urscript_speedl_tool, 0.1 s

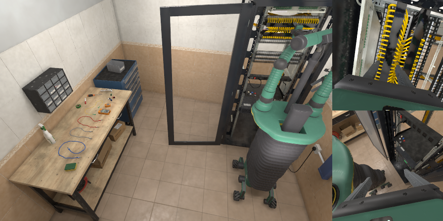R 1354 1102 1486, -49 84 26, 50 3 86, 110. L 1136 629 1784, 23 1 97, 0 100 -1, 54. Base. Camera 2442, -3 67 75, 100 5 0

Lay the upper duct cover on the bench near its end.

speedl(in_tool([0.000, 0.000, 0.000, 0.00, 0.00, 0.00]), a=5) # right
rq_move(0) # right
speedl(in_tool([-0.003, -0.003, 0.087, -0.03, -0.02, 0.02]), a=5) # left
rq_move(130) # left
set_base([0.000, 0.000, 0.00])
